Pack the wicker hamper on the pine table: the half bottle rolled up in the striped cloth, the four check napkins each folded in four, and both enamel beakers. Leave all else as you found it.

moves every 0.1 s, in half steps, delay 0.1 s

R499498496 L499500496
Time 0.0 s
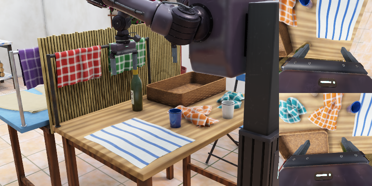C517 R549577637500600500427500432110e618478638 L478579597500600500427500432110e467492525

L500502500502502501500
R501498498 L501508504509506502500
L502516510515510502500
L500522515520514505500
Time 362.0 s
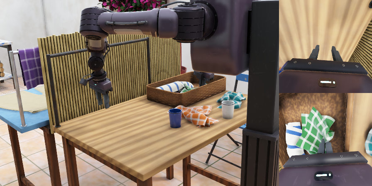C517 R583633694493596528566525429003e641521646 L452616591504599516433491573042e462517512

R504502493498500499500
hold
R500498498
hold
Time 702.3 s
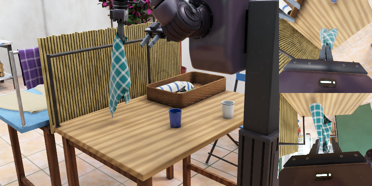C517 R502555622442553438573499432040e620503649 L476542597493599507487506401002e487459515

hold
hold
hold
hold
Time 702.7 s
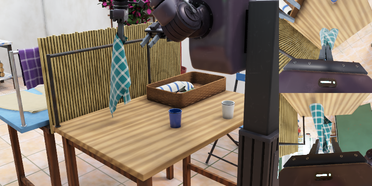C517 R503555622442553438573499432040e620503649 L476542597493599507487506401002e487459515

hold
hold
hold
hold
hold
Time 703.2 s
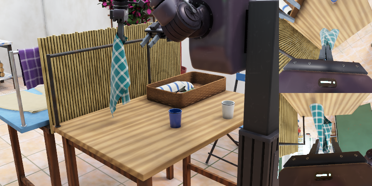C517 R502555622442553438573499432040e620503649 L476542597493599507487506401002e487459515

hold
hold
hold
hold
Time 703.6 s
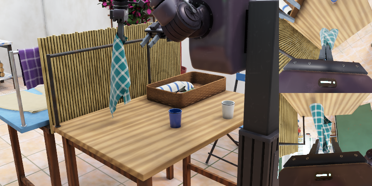C517 R502555622442553438573499432040e620503649 L476542597493599507487506401002e487459515

hold
hold
hold
hold
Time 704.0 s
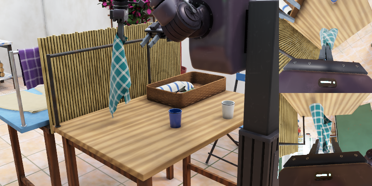C517 R502555622442553438573499432040e620503649 L476542597493599507487506401002e487459515

hold
hold
hold
hold
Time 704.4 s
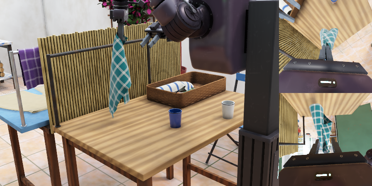C517 R502555622442553438573499432040e620503649 L476542597493599507487506401002e487459515

hold
hold
hold
hold
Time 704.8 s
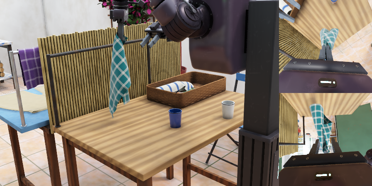C517 R502555622442553438573499432040e620503649 L476542597493599507487506401002e487459515

hold
hold
hold
hold
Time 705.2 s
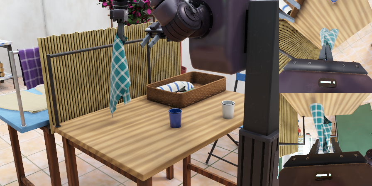C517 R502555622442553438573499432040e620503649 L476542597493599507487506401002e487459515

hold
hold
R496500493500496500500
R491504490500492502500
R484510486500486502500e461494500
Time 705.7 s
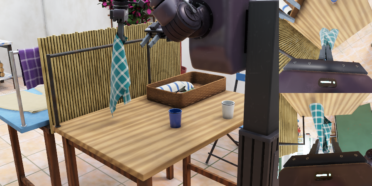C517 R502555622443553437574499433040e619503649 L476542597493599507487506401002e487459515

R479512483500480500500
R477512481502478500500
R477514481500478500500
R479512481500478500500
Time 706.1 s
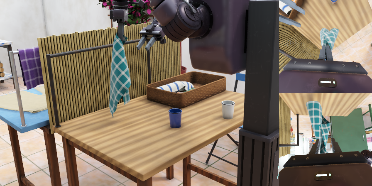C517 R498557619452553430583500444040e609502649 L476542597493599507487506401002e487459515

R479512483500478500500
R479512483500478500500
R477514481500478500500
R477514481500478502500
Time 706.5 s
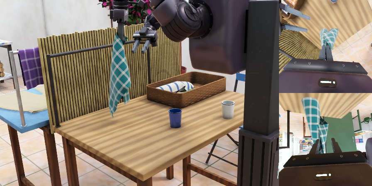C517 R493560616465553423591500459040e596502647 L476542597493599507487506401002e487459515

R479514483502478501500
R479512483502480500500
R479510483500480500500
R484510486500484500500
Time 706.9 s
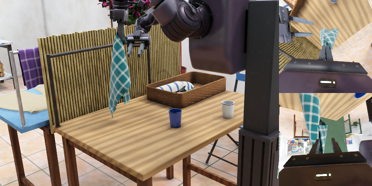C517 R488564612479553418597500475040e582502642 L476542597493599507487506401002e487459515

R491506490500490500500
R497502495
hold
hold
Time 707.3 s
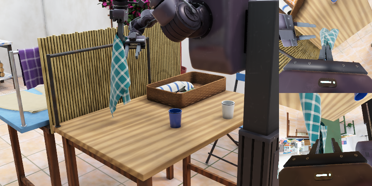C517 R485565611486553416599500484040e575504639 L476542597493599507487507401002e487459515

hold
hold
hold
hold
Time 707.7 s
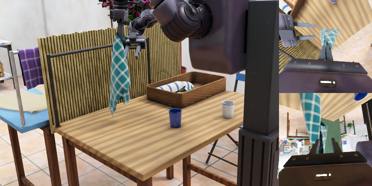C517 R485565611486553416599500483040e575504639 L476542597493599507487506401002e487459515

hold
R501500496500498500500
hold
hold
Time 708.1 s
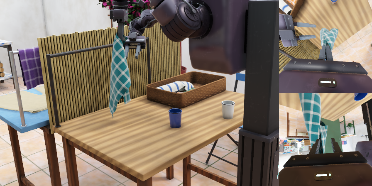C517 R485565611486553416599500484040e575504639 L476542597493599507487506401002e487459515

hold
R499500494
R497502488
R494504483
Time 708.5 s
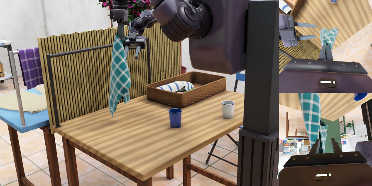C517 R485566610486553416599500484040e575504639 L476542597493599507487506401002e487459515

R493506479
R493506479
R495508479
R496510478
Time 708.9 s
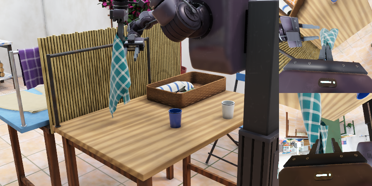C517 R483567607486553416599501484040e574505638 L476542597493599507487506401002e487459515

R496510478
R495512481
R497514480
R499514482
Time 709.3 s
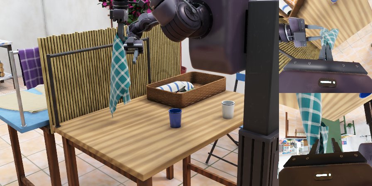C517 R483570603486553416599500484040e573506638 L476542597493599507487507401002e487459515

R500516485
R499518488
R499518490
R499518490
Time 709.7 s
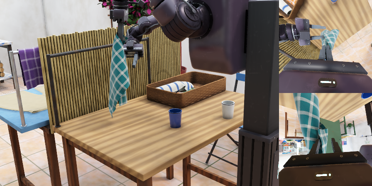C517 R482574600486553416599500484040e572508637 L476542597493599507487507401002e487459515

R502520491
R502516493
R500508494
R501504496
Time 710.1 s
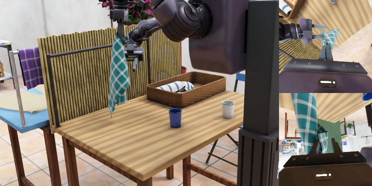C517 R482578599486553416599500484040e571510637 L476542597493599507487506401002e487459515

hold
R501500498500500500488
hold
hold
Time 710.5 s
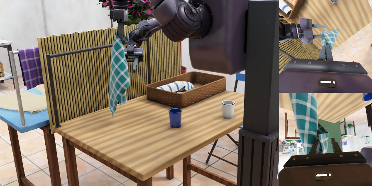C517 R482578599486553416599500484040e571511637 L476542597493599507487506401002e487459515

hold
R499498496502500500486
hold
hold
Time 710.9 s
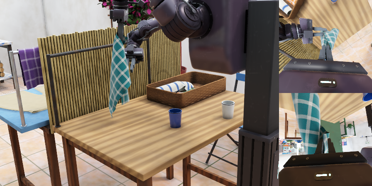C517 R482578599487553416599500484014e571511637 L476542597493599507487506401002e487459515

hold
R501500498500500500486
hold
hold
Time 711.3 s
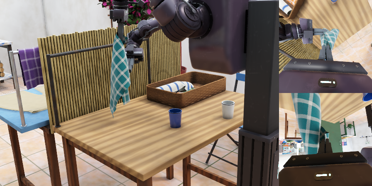C517 R482578599487553416599500484002e571511637 L476542597493599507487507401002e487459515

hold
hold
hold
hold
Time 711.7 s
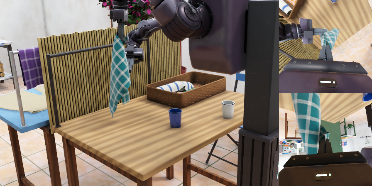C517 R482578599487553416599500484002e571511637 L476542597493599507487507401002e487459515

hold
hold
hold
hold
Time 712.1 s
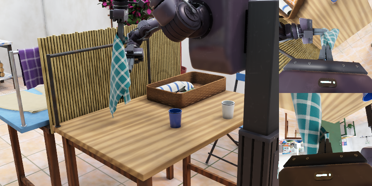C517 R482578599487553416599500484002e571511637 L476542597493599507487507401002e487459515

hold
R500498500502502501500 L500500498500494502500
R501498504502504501500 L498500499502486501500
R500498508504508501500 L498502499504476499500
R499498513509510502500 L496502499504470499500
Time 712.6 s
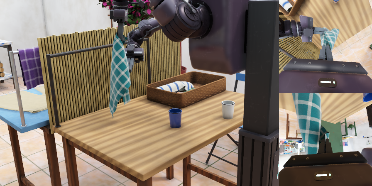C517 R482578600484554417598501482002e572510638 L476542597492599508495508400002e487459515

R499496513511510501500 L494502500504466499500
R500496515509510502500 L494504500506464499500
R500498515509510502500 L494504500506464499500
R500498515508510500500 L491502498506464500500
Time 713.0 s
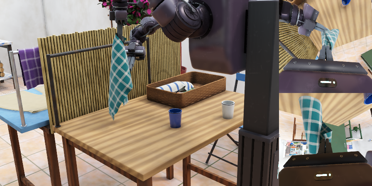C517 R482578603477559423597504474002e575508640 L475543598491599509522511403002e484461515

R501498512508510500500 L494502500506464499500
R502498510511510501500 L496504499506466499500
R502496510511510501500 L494504500506466499500
R502496510508510500500 L494502500506464499500
